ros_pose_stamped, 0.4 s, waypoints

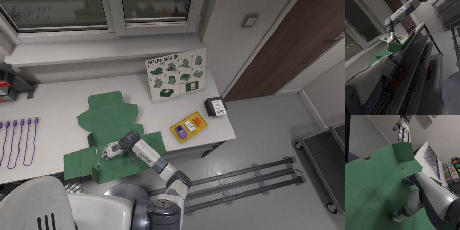R 350 32 755, 9 7 -99, -42 91 2, 96, tips 16 -13 122, 21 106 124, 4 106 125, -13 107 122, -28 104 102. L 100 224 721, 35 -28 -89, -69 56 -45, 29, tips 55 -104 75, 26 -143 97, 4 -153 101, -18 -142 101, -40 -123 85. Base. Camera 132 -185 1793, 44 -9 -89, 3 -99 12
right_pose: {position: {x: 0.3503, y: 0.0319, z: 0.7546}, orientation: {x: -0.212, y: 0.976, z: 0.024, w: 0.050}}
right_gripper: {position: 0.0960}
right_thumb: {thumb_x: 0.0155, thumb_y: -0.0126, thumb_z: 0.1220}
right_index: {index_x: 0.0211, index_y: 0.1058, index_z: 0.1242}
right_middle: {middle_x: 0.0042, middle_y: 0.1064, middle_z: 0.1253}
right_ring: {ring_x: -0.0126, ring_y: 0.1067, ring_z: 0.1216}
right_little: {little_x: -0.0281, little_y: 0.1044, little_z: 0.1022}
left_pose: {position: {x: 0.1003, y: 0.2243, z: 0.7206}, orientation: {x: -0.417, y: 0.879, z: -0.210, w: 0.100}}
left_gripper: {position: 0.0293}
left_thumb: {thumb_x: 0.0551, thumb_y: -0.1040, thumb_z: 0.0746}
left_index: {index_x: 0.0264, index_y: -0.1432, index_z: 0.0971}
left_middle: {middle_x: 0.0043, middle_y: -0.1533, middle_z: 0.1014}
left_ring: {ring_x: -0.0175, ring_y: -0.1419, ring_z: 0.1014}
left_little: {little_x: -0.0397, little_y: -0.1231, little_z: 0.0850}
base: {forward: 0.0000, left: 0.0000, turn_left: 0.000}

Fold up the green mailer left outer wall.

right_pose: {position: {x: 0.3456, y: 0.0270, z: 0.7395}, orientation: {x: -0.217, y: 0.975, z: 0.015, w: 0.041}}
right_gripper: {position: 0.0887}
right_thumb: {thumb_x: 0.0184, thumb_y: -0.0086, thumb_z: 0.1230}
right_middle: {middle_x: 0.0083, middle_y: 0.1001, middle_z: 0.1272}
left_pose: {position: {x: 0.1010, y: 0.2144, z: 0.6868}, orientation: {x: -0.468, y: 0.849, z: -0.215, w: 0.119}}
left_gripper: {position: 0.0297}
left_thumb: {thumb_x: 0.0550, thumb_y: -0.1040, thumb_z: 0.0747}
left_middle: {middle_x: 0.0043, middle_y: -0.1532, middle_z: 0.1016}
left_ring: {ring_x: -0.0172, ring_y: -0.1447, ring_z: 0.0976}
left_little: {little_x: -0.0401, little_y: -0.1230, little_z: 0.0843}
base: {forward: 0.0001, left: -0.0001, turn_left: 0.000}
